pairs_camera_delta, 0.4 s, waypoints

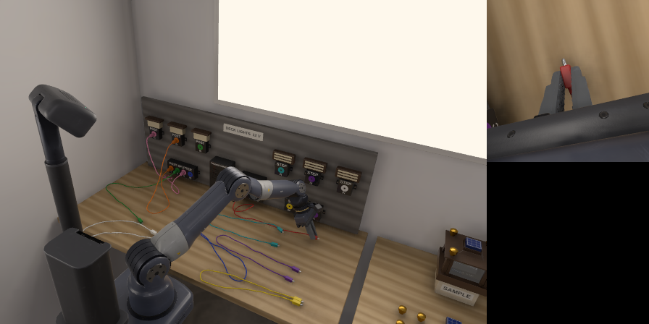R 291 305 1519, 38 89 24, -49 42 -77, 12. Base. Camera 1037, 4 -87 -49

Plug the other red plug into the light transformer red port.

position x=-118 y=-74 z=+33 rotation rx=+1.0 ry=-23.3 rz=-13.4 grip=-12 | base forward=+0 left=+0 turn_left=+0.0
